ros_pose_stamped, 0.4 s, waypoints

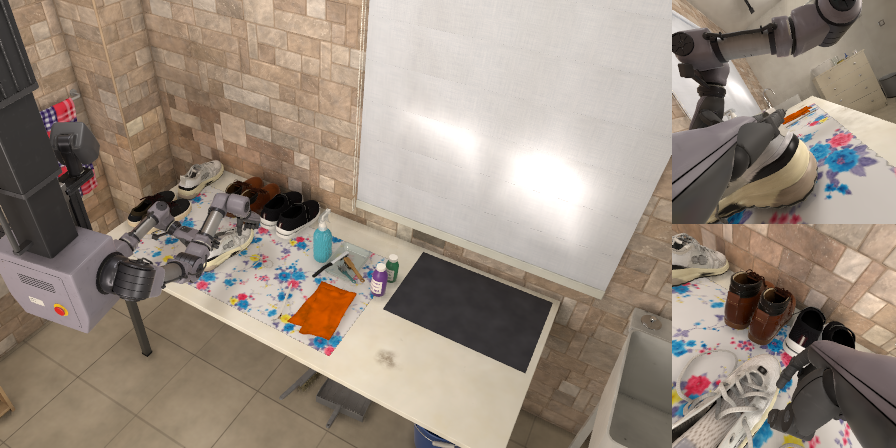R 697 -194 849, -14 21 -97, 98 -13 -17, 15, tips 16 26 125, 22 68 125, 5 43 74, -11 40 66, -27 38 59. L 550 -61 788, -14 -48 -86, -4 88 -48, 30, tips 56 -103 74, 30 -143 97, 5 -153 102, -20 -145 97, -45 -127 79. Base. Camera -801 -1124 2333, 73 25 -64, 35 -94 2
right_pose: {position: {x: 0.6973, y: -0.1939, z: 0.8486}, orientation: {x: -0.753, y: -0.646, z: -0.014, w: 0.125}}
right_gripper: {position: 0.0149}
right_thumb: {thumb_x: 0.0156, thumb_y: 0.0260, thumb_z: 0.1245}
right_index: {index_x: 0.0224, index_y: 0.0685, index_z: 0.1252}
right_middle: {middle_x: 0.0050, middle_y: 0.0434, middle_z: 0.0739}
right_ring: {ring_x: -0.0113, ring_y: 0.0403, ring_z: 0.0658}
right_little: {little_x: -0.0271, little_y: 0.0380, little_z: 0.0593}
left_pose: {position: {x: 0.5497, y: -0.0609, z: 0.7877}, orientation: {x: -0.001, y: -0.965, z: 0.250, w: 0.074}}
left_gripper: {position: 0.0300}
left_thumb: {thumb_x: 0.0558, thumb_y: -0.1034, thumb_z: 0.0741}
left_index: {index_x: 0.0303, index_y: -0.1434, index_z: 0.0967}
left_middle: {middle_x: 0.0050, middle_y: -0.1534, middle_z: 0.1022}
left_ring: {ring_x: -0.0201, ring_y: -0.1449, ring_z: 0.0971}
left_little: {little_x: -0.0454, little_y: -0.1270, little_z: 0.0785}
base: {forward: 0.0000, left: 0.0000, turn_left: 0.000}

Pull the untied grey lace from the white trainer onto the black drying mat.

right_pose: {position: {x: 0.7051, y: -0.1947, z: 0.8698}, orientation: {x: -0.754, y: -0.648, z: -0.079, w: 0.067}}
right_gripper: {position: 0.0129}
right_thumb: {thumb_x: 0.0146, thumb_y: 0.0281, thumb_z: 0.1246}
right_index: {index_x: 0.0223, index_y: 0.0675, index_z: 0.1252}
right_middle: {middle_x: 0.0050, middle_y: 0.0435, middle_z: 0.0740}
right_ring: {ring_x: -0.0117, ring_y: 0.0402, ring_z: 0.0651}
right_little: {little_x: -0.0267, little_y: 0.0381, little_z: 0.0594}
left_pose: {position: {x: 0.5448, y: -0.0564, z: 0.7729}, orientation: {x: 0.009, y: -0.971, z: 0.224, w: 0.086}}
left_gripper: {position: 0.0152}
left_thumb: {thumb_x: 0.0499, thumb_y: -0.1053, thumb_z: 0.0742}
left_index: {index_x: 0.0253, index_y: -0.1344, index_z: 0.1067}
left_middle: {middle_x: 0.0050, middle_y: -0.1532, middle_z: 0.1026}
left_ring: {ring_x: -0.0152, ring_y: -0.1331, ring_z: 0.1089}
left_little: {little_x: -0.0434, little_y: -0.1278, little_z: 0.0748}
base: {forward: 0.0000, left: -0.0002, turn_left: 0.000}
